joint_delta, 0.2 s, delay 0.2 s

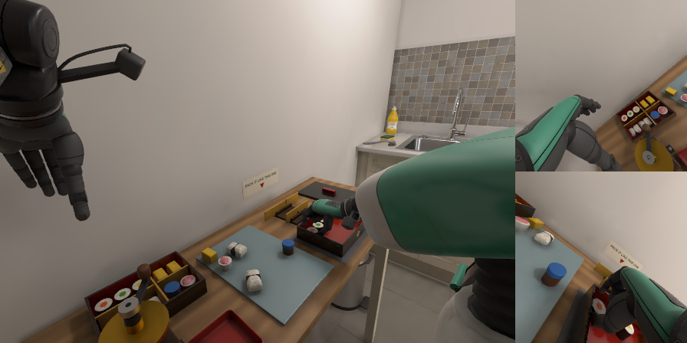R joints 104 89 -89 140 37 -52 66, 524 -243 47, 41 4 -91, 90 8 42, 23, tips 14 21 124, 15 73 126, 7 44 74, -10 40 66, -21 39 59. L joints 144 54 -79 81 -91 102 -152, 540 301 348, 1 0 -100, -100 0 -1, 96, tips 15 12 123, 21 -106 124, 4 -106 125, -13 -107 122, -28 -104 102. Torso joints 138. Camera 130 309 488, 71 -61 -34, -66 -75 -5

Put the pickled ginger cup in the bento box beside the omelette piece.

R515495520498538483481502t500498500i500502500m500500500r500500500l500500500
